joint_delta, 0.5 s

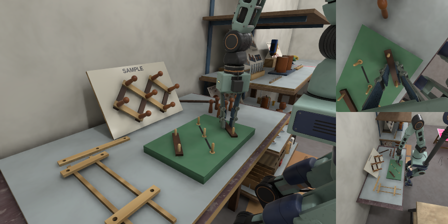R joints -33 22 -19 145 25 16 36, 301 71 781, 0 -1 -100, -70 -72 0, 21. Torso joints 291. Base. Camera 25 705 1073, 63 -69 -36, -74 -67 0

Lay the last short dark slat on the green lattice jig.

R502502502500502498498514 B500500500
